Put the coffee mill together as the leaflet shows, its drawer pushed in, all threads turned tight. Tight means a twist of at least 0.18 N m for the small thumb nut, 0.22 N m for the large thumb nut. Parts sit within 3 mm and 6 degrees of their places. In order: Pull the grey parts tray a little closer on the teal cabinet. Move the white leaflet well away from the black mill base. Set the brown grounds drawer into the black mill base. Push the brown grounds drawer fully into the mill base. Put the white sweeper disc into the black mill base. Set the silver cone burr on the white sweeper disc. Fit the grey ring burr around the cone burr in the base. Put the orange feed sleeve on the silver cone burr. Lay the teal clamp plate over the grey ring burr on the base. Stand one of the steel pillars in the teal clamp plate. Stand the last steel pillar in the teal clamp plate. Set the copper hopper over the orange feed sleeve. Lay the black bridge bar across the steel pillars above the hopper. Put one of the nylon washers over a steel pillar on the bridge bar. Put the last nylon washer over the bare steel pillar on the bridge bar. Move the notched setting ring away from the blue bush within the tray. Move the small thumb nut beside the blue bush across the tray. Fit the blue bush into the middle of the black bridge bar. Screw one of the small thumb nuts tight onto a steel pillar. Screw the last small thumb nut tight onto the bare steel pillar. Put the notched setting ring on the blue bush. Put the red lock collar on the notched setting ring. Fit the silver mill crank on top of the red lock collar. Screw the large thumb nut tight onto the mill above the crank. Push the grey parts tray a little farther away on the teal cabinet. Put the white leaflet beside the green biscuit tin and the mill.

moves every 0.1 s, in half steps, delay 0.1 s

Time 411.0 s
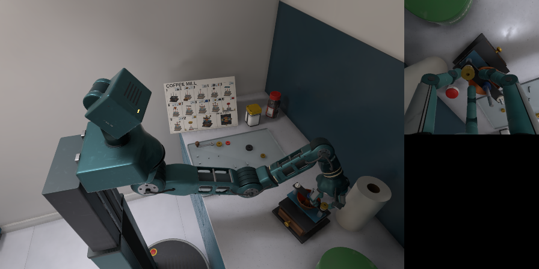C543 R608701370500600500425500566035t500471654i521512652m479512652e538676375

R485502482t500507498
R481502481t500508498
R475502485t500510497
R474500493t500511497
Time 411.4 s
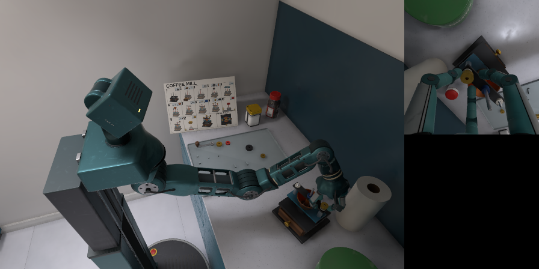C543 R607701367500600500424500566035t500470654i521512653m479512652e538679373

R478500497t500512496
R493500484
R509500470t500509496
R515498475t500504498
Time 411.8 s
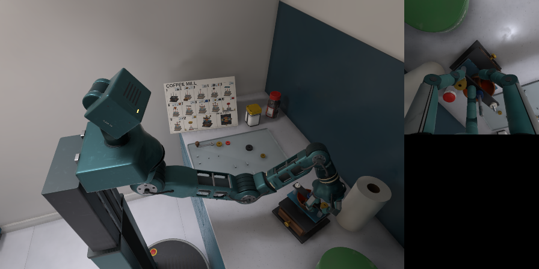C543 R604701364500600500425500566030t500479651i521512653m479512652e537682372

R516500491t500496502
R520500497t500494503
R526500497t500494503
R528500491m505497498
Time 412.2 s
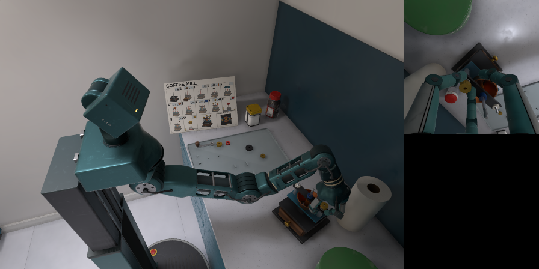C543 R606701362499600501424499565033t500479651i521512653m475514654e538679370

R524502485t500498500
R517500479m508495497
R514500486m509495497
R520498505m511494496
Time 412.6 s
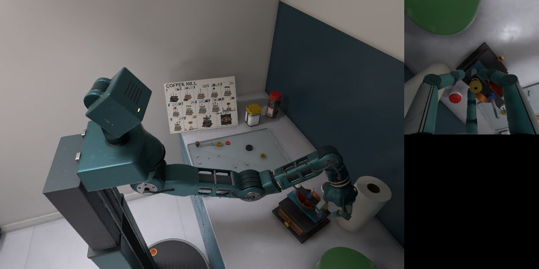C543 R611701361499600501425499566037t500476652i521512653m473516654e539674369

R527498523m511494496
R515498526m505497498
R497500518m498501501
R489502520m496503502
